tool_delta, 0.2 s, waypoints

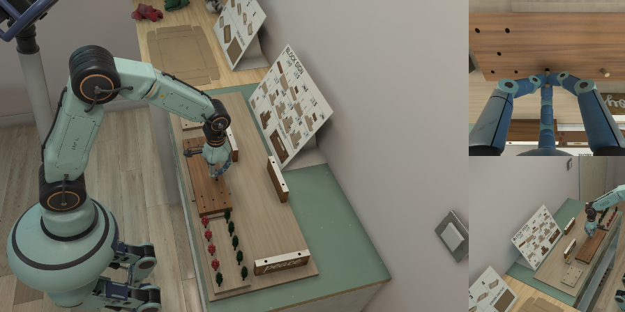R -40 946 776, 0 100 0, 26 0 96, 2, tips 0 -8 145, 8 4 145, -8 5 145. Base. Camera 1033, 2 74 67, 100 -2 0

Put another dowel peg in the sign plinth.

R499500501500500500498t500511494i485492490m514492491
